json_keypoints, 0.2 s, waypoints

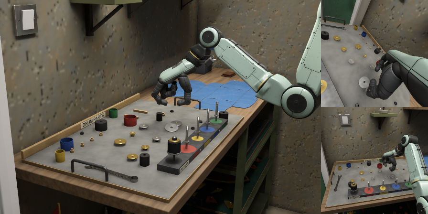R 565 103 99, 1 -1 -100, 82 57 0, 18, tips 23 30 128, 23 80 128, 8 54 76, -14 51 68. Base. Camera -164 1154 514, 57 -76 -31, -80 -60 1
{"arm": {"points": [564.0, 103.8, 218.7, 549.5, 92.1, 98.7, 580.2, 113.6, 98.7], "thumb": [23.1, 30.5, 127.7], "index": [23.3, 80.2, 128.4], "middle": [7.9, 54.0, 75.9], "ring": [-13.5, 51.3, 67.8]}, "base": [0.0, 0.0, 0.000]}

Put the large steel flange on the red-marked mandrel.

{"arm": {"points": [524.1, 141.0, 226.6, 509.9, 130.6, 106.7, 538.0, 150.4, 106.6], "thumb": [22.1, 33.5, 127.7], "index": [23.3, 78.2, 129.4], "middle": [7.8, 54.0, 76.4], "ring": [-13.5, 51.4, 67.7]}, "base": [0.1, 0.0, 0.000]}
